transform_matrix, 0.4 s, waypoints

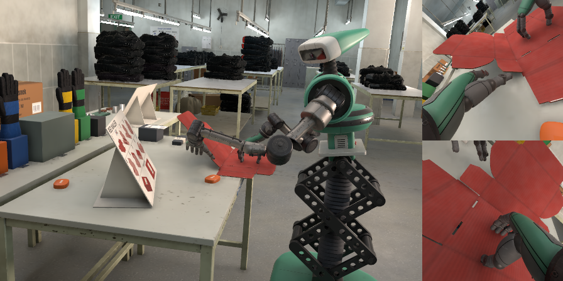R 380 16 797, 0 0 -100, 100 4 0, 60, tips 15 9 124, 21 84 125, 4 84 125, -12 85 122, -28 87 109. L 563 254 822, 6 -19 -98, -26 95 -20, 50, tips 77 -66 99, 24 -127 113, 4 -135 116, -16 -136 108, -38 -120 89. Base. Camera 72 1936 1305, 25 -95 -21, -96 -26 5
right matrix: -0.035 0.999 -0.004 0.380 0.999 0.035 0.001 0.016 0.001 -0.004 -1.000 0.797; gripper: 0.060; thumb: 0.015 0.009 0.124; index: 0.021 0.084 0.125; middle: 0.004 0.084 0.125; ring: -0.012 0.085 0.122; little: -0.028 0.087 0.109
left matrix: -0.965 -0.255 0.057 0.563 -0.261 0.947 -0.187 0.254 -0.006 -0.195 -0.981 0.822; gripper: 0.050; thumb: 0.077 -0.066 0.099; index: 0.024 -0.127 0.113; middle: 0.004 -0.135 0.116; ring: -0.016 -0.136 0.108; little: -0.038 -0.120 0.089
base: 0.000 0.000 0.000

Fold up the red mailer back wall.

right matrix: -0.041 0.998 -0.045 0.378 0.999 0.040 -0.004 0.015 -0.002 -0.045 -0.999 0.785; gripper: 0.062; index: 0.022 0.081 0.125; middle: 0.005 0.092 0.128; ring: -0.012 0.086 0.122; little: -0.027 0.087 0.109
left matrix: -0.965 -0.256 0.054 0.564 -0.261 0.947 -0.187 0.254 -0.004 -0.195 -0.981 0.821; gripper: 0.096; thumb: 0.016 0.012 0.123; index: 0.021 -0.106 0.124; middle: 0.004 -0.107 0.126; ring: -0.013 -0.107 0.122; little: -0.028 -0.106 0.101
